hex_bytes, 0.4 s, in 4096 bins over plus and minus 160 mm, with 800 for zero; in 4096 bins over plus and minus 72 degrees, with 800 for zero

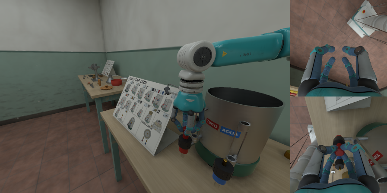R 129 217 284, 3 100 -1, 98 -3 -20, 17, tips 0 -12 123, 16 0 122, 0 18 123, -14 0 123. L -446 65 -34, 1 100 0, 91 -1 42, 30, tips 0 22 123, 22 0 123, 0 -22 123, -22 0 123. Base. Camera 396, 0 35 93, 100 0 0

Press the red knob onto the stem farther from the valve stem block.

7F67F881B800800800FC4800800800800800800800800800800800800800800800800800800C24800800800800800800800800800800800800800800800
